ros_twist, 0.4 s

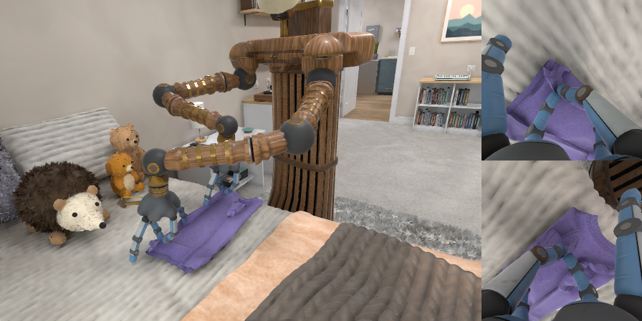R 506 68 64, 6 -16 -99, -31 93 -17, 1, tips 0 -4 178, 127 0 173, 0 17 177, -116 0 177. L 834 154 44, 6 -16 -99, 31 -94 17, 0, tips 0 2 177, 116 0 177, 0 -17 177, -116 0 177. Base. Camera 1109 952 618, -58 -72 -37, -76 64 -7

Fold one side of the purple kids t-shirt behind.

right_twist: {linear: {x: -0.016, y: 0.042, z: -0.064}, angular: {x: -0.08, y: -0.03, z: 0.00}}
right_gripper: {position: 0.000}
right_thumb: {thumb_x: 0.000, thumb_y: 0.000, thumb_z: 0.000}
right_index: {index_x: 0.000, index_y: 0.000, index_z: 0.000}
right_middle: {middle_x: 0.000, middle_y: 0.000, middle_z: 0.000}
right_ring: {ring_x: 0.000, ring_y: 0.000, ring_z: 0.000}
left_twist: {linear: {x: -0.006, y: 0.026, z: -0.028}, angular: {x: -0.07, y: -0.03, z: 0.00}}
left_gripper: {position: 0.000}
left_thumb: {thumb_x: 0.000, thumb_y: 0.000, thumb_z: 0.000}
left_index: {index_x: 0.000, index_y: 0.000, index_z: 0.000}
left_middle: {middle_x: 0.000, middle_y: 0.000, middle_z: 0.000}
left_ring: {ring_x: 0.000, ring_y: 0.000, ring_z: 0.000}
cmd_vel: {linear: {x: 0.000, y: 0.000}, angular: {z: 0.000}}
